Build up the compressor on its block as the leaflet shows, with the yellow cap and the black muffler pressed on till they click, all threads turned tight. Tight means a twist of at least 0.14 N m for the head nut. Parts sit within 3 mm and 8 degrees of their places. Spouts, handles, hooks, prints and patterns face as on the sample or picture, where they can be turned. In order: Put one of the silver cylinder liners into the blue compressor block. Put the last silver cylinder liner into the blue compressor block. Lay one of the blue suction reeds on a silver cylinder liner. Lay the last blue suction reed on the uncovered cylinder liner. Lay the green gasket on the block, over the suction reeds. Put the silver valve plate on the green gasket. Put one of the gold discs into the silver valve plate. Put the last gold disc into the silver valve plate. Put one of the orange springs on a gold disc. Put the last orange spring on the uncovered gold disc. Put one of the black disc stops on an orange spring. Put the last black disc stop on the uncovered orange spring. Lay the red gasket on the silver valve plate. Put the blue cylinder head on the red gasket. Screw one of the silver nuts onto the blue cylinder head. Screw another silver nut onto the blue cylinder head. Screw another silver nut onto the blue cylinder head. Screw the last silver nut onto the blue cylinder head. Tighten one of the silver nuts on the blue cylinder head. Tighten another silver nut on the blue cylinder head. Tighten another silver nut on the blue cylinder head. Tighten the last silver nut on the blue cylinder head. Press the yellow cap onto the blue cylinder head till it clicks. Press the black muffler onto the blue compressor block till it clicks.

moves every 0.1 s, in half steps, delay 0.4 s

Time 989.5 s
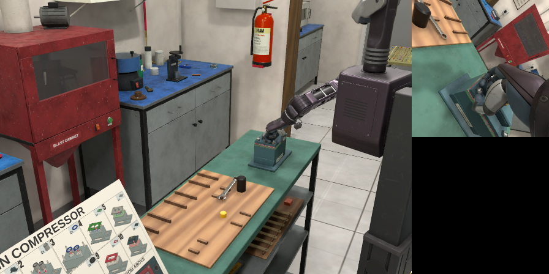C523 R567667627504598518402501519010t512523591i516555592m505537557r492534551l482534546e648603640

R498498498l500500501
Rm500500501r500500501l501499502
Rt501500500m500500502r500500502
Rl500500501
Rm500500502l500500501
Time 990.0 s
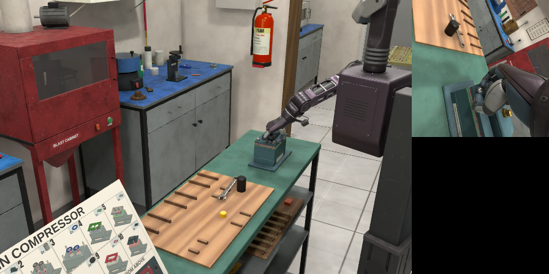C523 R567667627498598518402501483009t513524591i515555592m505537559r492534553l482534547e650598640

Rl500500501
Rt500505500i500495500r500500501
Rl500500501
Ri500495500
Rt500499499i500499499
Rt501505496i501494496m500500499r500500499l500500499
Rt502512493i503488492m500500497r500500497l500500498
Rt502516491i503485491l501500498
